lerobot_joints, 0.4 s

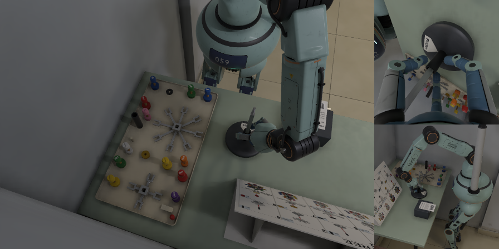R joints -29 53 94 -17 63 50, 368 149 842, -35 -45 -82, 93 -21 -29, 40, tips 0 -29 146, 22 13 146, -25 14 147. Torso joints 313. Base. Camera 775 122 1677, -41 -20 -89, -32 95 -7
{"j1.pos": -28.9, "j2.pos": 52.9, "j3.pos": 93.9, "j4.pos": -16.8, "j5.pos": 62.9, "j6.pos": 49.8, "grip.pos": 28, "thumb_x.pos": 0.0, "thumb_y.pos": -29.1, "thumb_z.pos": 146.3, "index_x.pos": 22.5, "index_y.pos": 12.8, "index_z.pos": 145.6, "middle_x.pos": -25.3, "middle_y.pos": 14.3, "middle_z.pos": 146.9, "t1.pos": 312.9, "forward.pos": 0.0, "left.pos": 0.0, "turn_left.pos": 0.0}

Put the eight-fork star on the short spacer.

{"j1.pos": -29.5, "j2.pos": 52.9, "j3.pos": 91.0, "j4.pos": -16.0, "j5.pos": 65.8, "j6.pos": 49.3, "grip.pos": 29, "thumb_x.pos": 0.0, "thumb_y.pos": -29.3, "thumb_z.pos": 146.3, "index_x.pos": 24.5, "index_y.pos": 13.9, "index_z.pos": 145.9, "middle_x.pos": -25.6, "middle_y.pos": 14.3, "middle_z.pos": 146.8, "t1.pos": 312.9, "forward.pos": -0.1, "left.pos": 0.1, "turn_left.pos": 0.0}
